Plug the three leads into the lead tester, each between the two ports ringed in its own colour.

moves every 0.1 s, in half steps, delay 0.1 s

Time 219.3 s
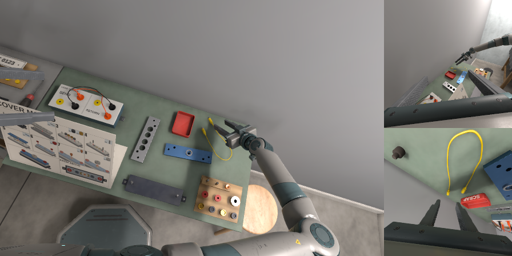C565 R572724352466568565412500453050e598637233 L428633321584542535543487411128e333680294

hold
R494510510506500504495
R488524522514500506487
R482546536518498510500
R480560546520498510497
R478566546514498508500
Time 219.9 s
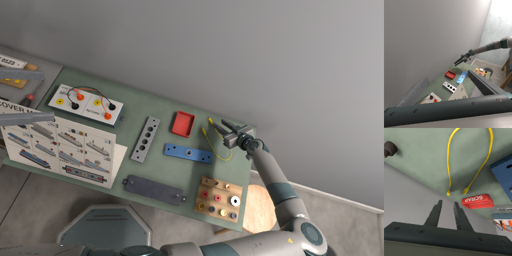C565 R570729356463562569412500452034e597645233 L428633321584542535543487411128e333680294

R476562540
R480546532
R482536524
R488526518
R490520512
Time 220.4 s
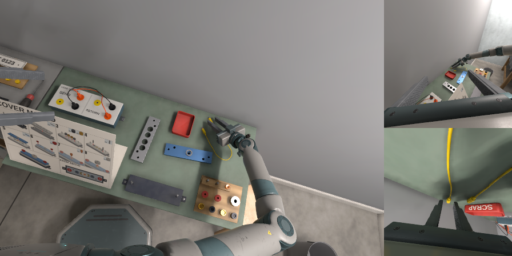C565 R566740364460558571413500451034e589664238 L428633321584542535543487411128e333680294

hold
hold
hold
R498498498
R498498498502500500466
hold
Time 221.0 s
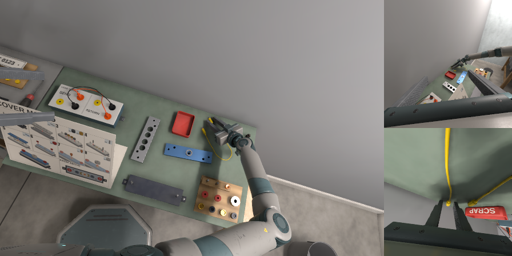C565 R565742365461558571412500452034e587666240 L428633321584542535543487411128e333680294

hold
hold
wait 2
R498478498
R498456498500498498500
R496420500502498496500
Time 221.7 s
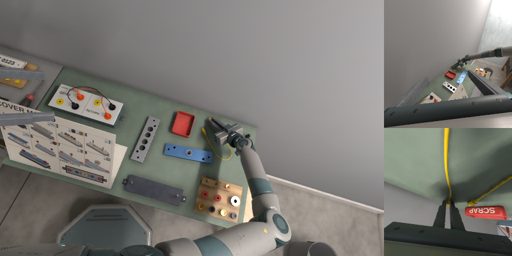C565 R565741365461557572412500452012e587667240 L428633321584542535543487411128e333680294

R494390500502496494500
R492362498502494494500
R490344498502492492500
R490338498502492492500
R490334498504492492500
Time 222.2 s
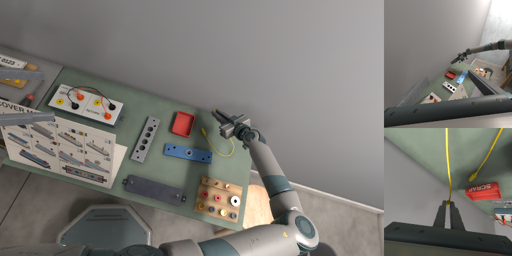C565 R564717366461558571414505449012e595649238 L428633321584542535543487411128e333680294

R490334498504492492500
R490332498504492492500
R490332500502492492500
R488332500502492492500
R486332500504490492500
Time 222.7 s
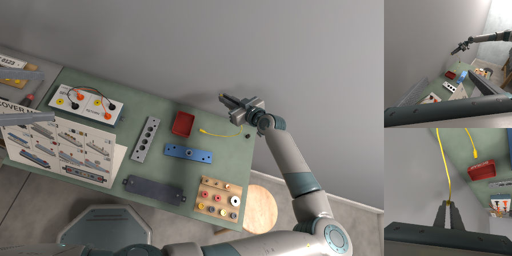C565 R563682366461559570418511445012e599629235 L428633321584542535543487411128e333680294

R484332500504490490500
R478334502506488488500
R472336504506488486500
R460340508508484482500e488520564
R446344512510480478500
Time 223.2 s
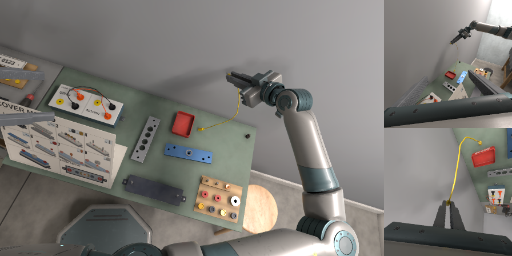C565 R559648367460560569424520439012e599624237 L428633321584542535543487411128e333680294

R422362518512472470500
R396382523516464462500
R370420527518456454500
R352454527522450448500
R340484523524444444500
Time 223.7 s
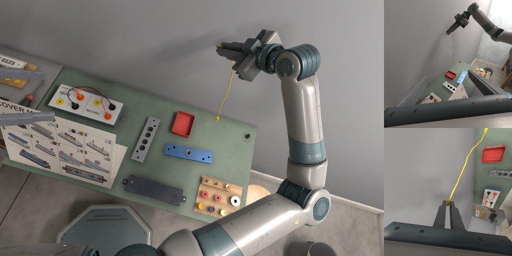C565 R540623371459564566448543426012e593629259 L428633322584542535544487411128e333680294

R336502517526438442500
R342514511526438444500e439506598
R352520507526440448500e440500590
R372522503522446454500
R394522501518454462500
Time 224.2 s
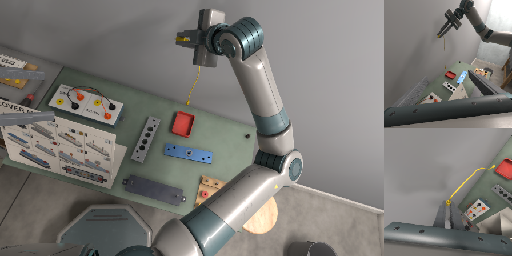C565 R507625375459568560504567426012e580630281 L428633321584542535543487411128e333679294

R420516500514464472500
R444514498510474480500
R468506498
hold
hold
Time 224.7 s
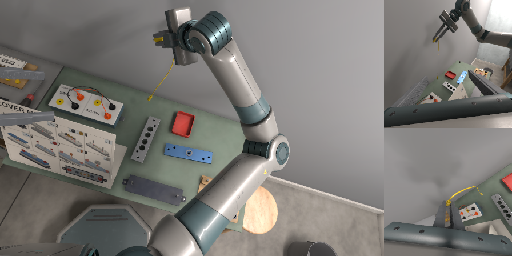C565 R494629375458571557531570436012e573631291 L428633321584542535543487411128e333679295

hold
hold
R496514494504494494500
R496536490506486488500
R494568486510474480500
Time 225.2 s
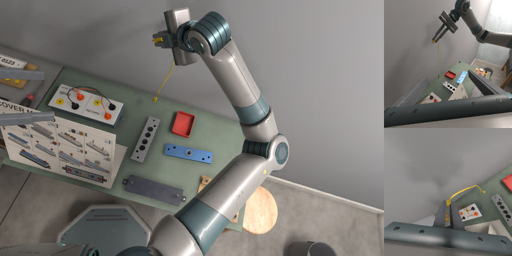C565 R493630375458571557533570437012e573631291 L428633321584542535543487411128e333679295

R496594484514464472500
R494622480518454464500
R492640478522446460500
R484650478524440458500
R474650478524436456500e504548474
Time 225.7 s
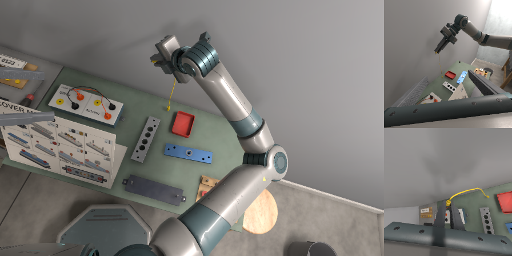C565 R492653372458573554564566461012e576639285 L428633321584542535543487411128e333679295

R452644482526434456500
R430636486526432456500
R404620489526434458500
R386604495524436460500
R370586501524438462500
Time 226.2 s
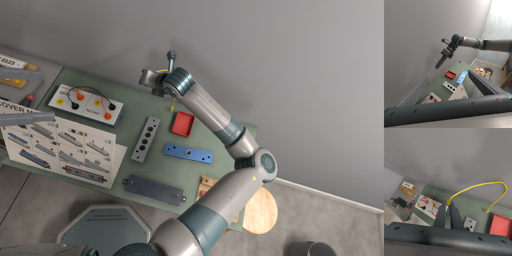C565 R480682369457577547589544509012e573650284 L428633321584542535543487411128e333679294

R362574503522440466500
R360568505522442468500e402528577
R360566505522444470500e398524573
R362570505522444470500e396522567
R366576503522446472500e394526557
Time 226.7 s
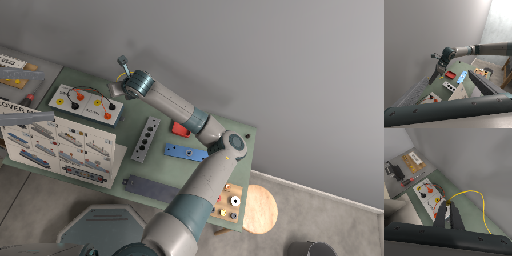C565 R451698371457580541583518553012e555657299 L428633321584542535543487411128e333679294

R386586503518456478500e404532541
R410594502514466484500
R440594500508478490500
R464584498
R480566498
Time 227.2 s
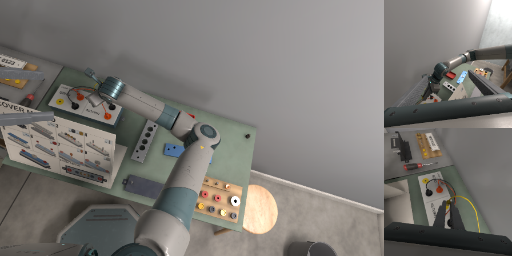C565 R431717372457582537566501575012e536664307 L428633321584542535543487411128e333679294

R490548496502498500500
R496526498
hold
hold
hold
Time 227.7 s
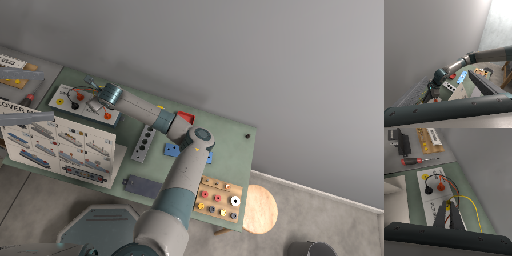C565 R429725371457582538565500576012e533669305 L428633321584542535543487411128e333679294

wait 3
R502498498
hold
hold
R502500498
R502504496
R502508496
R502512496
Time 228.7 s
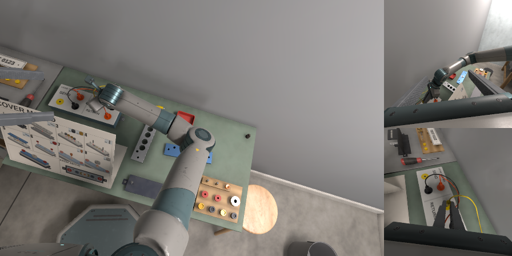C565 R429726371457582538565500576012e533669305 L428633321584542535543487411128e333679294

R502512496
R502512498
R500512498
R500514498
R500514498
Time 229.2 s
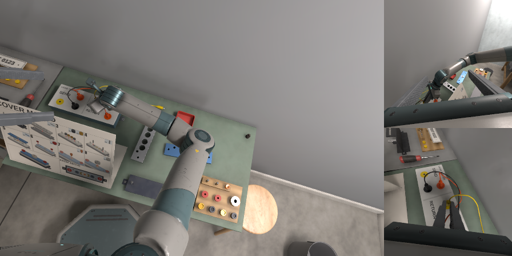C565 R429729371456582537565500576012e533671304 L428633321584542535543487411128e333679294

R502516498
R502518498
R502522498
R502524498
R502528498
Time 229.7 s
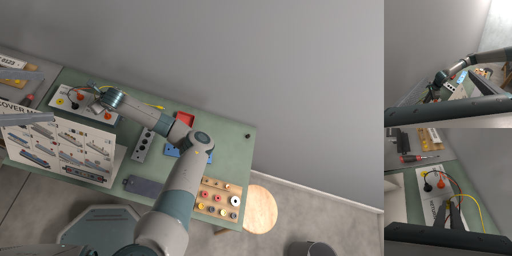C565 R429730371456581538565500576012e533672304 L428633321584542535543487411128e333679294

R502532498
R502532498
R502534498
R502538498
R500500500498500498500
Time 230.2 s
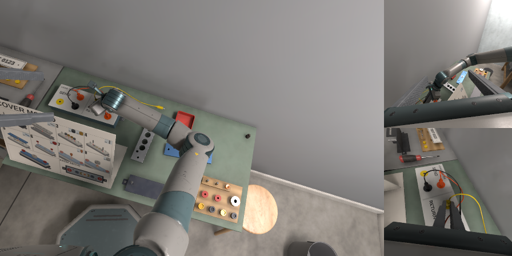C565 R429731371455580539565500576012e533673303 L428633321584542535543488411128e333680294

hold
hold
hold
hold
hold
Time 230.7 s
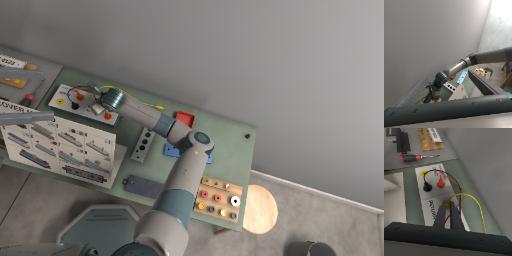C565 R429731371455581538565500576012e533673303 L428633322584542535543487411128e333680294

R502500498498502498514
hold
hold
R500498498500500498500
hold
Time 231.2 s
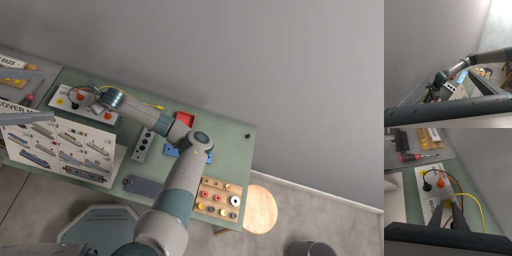C565 R429732371456582538566500576026e532673303 L428633322584542535543487411128e333679294

hold
R502492496500500498500
R508478492500498490500
R518458488498496480500
R532430482498494468500
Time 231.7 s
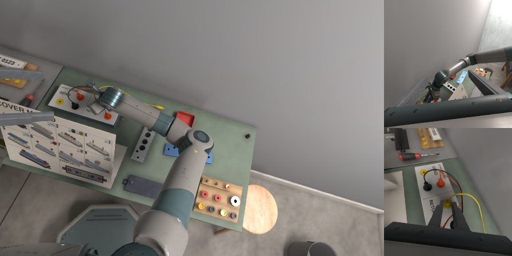C565 R430730371459583537565498576026e532672304 L428633321584542535543487411128e333679294

R550406480494492454503
R574388486492492440500
R598384499488492430508
R620400517482492426500e460372560
R630424529476490426504e452382552
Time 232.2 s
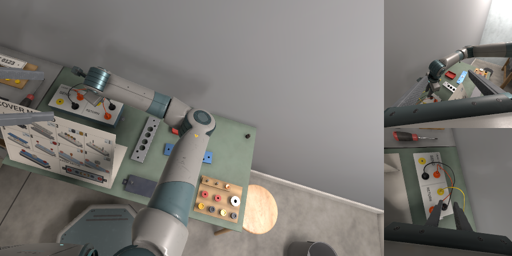C565 R443710369490594532556478580034e529654314 L428633321584542535543487411128e333679294

R628456537470486426500
R618484537466482428504
R604506531460478430500
R592522521458474430503e396464527
R580532510458470432500e384470525
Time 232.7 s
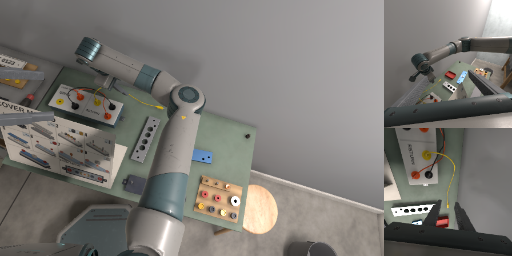C565 R468704377536592513532474591045e518636323 L428633321584542535543487411128e333679294

R572542504460468432503e382492515
R566554498462470436500
R560568494466472442500
R550574492472478452500
R540572492480484464500
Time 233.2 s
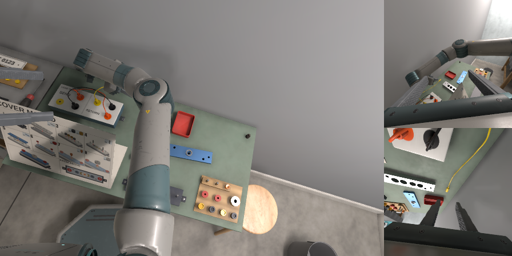C565 R482715378573568502504493600048e495636325 L428633321584542535543487411128e333679294

R530558494488488476500
R520542494494492486500
R512524496
hold
hold
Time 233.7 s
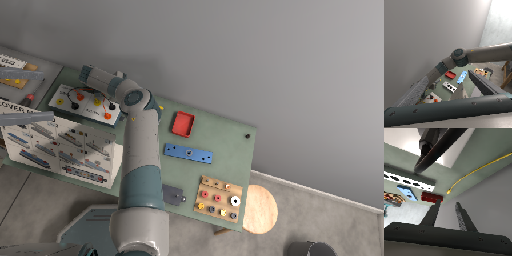C565 R487725377582557502497501600048e486647323 L428633321584542535543487411128e333679294

R502500496500500500500
hold
R502498496500500500497
R510506498
R522518498500498502493
R540536500
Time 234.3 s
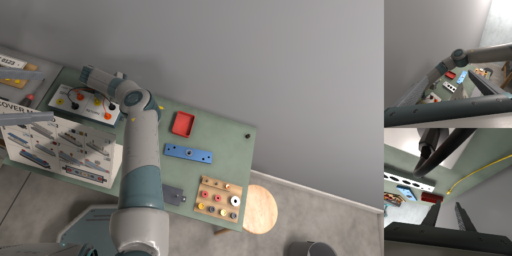C565 R487726377582557502497501600045e486647323 L428633321584542535543487411128e333679294

R554550500502498502497
R556556500
R552556498
R540546498
R532536498
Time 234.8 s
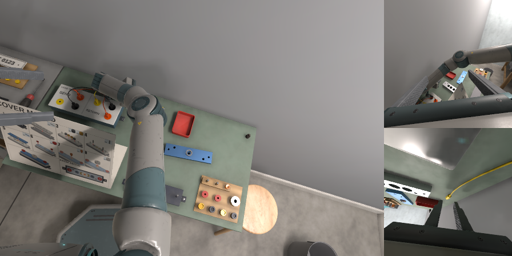C565 R496736377582558503496500600035e491653321 L428633321584542535543487411128e333679294

R524526498
R518520498
R512512498
hold
hold
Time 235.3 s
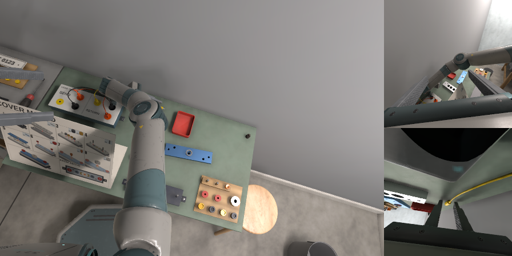C565 R501742378582557503496500600035e492657319 L428633321584542535543487411128e333679294

hold
R502500498500500502465
Re494498500
hold
hold
